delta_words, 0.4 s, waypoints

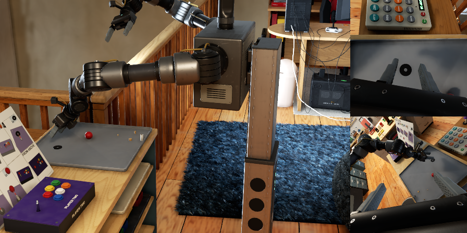R -262 486 2285, -30 57 -77, -75 36 56, 110. L -507 848 2042, -56 78 29, 46 0 89, 47. Camera 1784, 0 36 93, 100 0 0

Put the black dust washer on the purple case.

R right 0 L left 1 down 57
